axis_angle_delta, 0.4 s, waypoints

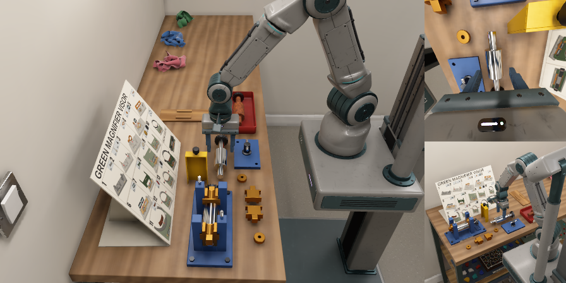R 455 51 929, 0 0 -100, 100 0 0, 63. Base. Camera 432 913 1684, 4 -76 -65, -100 -4 -2

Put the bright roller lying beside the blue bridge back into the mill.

position: 0.0 -0.1 -4.4; rotation: -0.05 0.11 0.99 0.4
base: 0.0 0.0 0.0
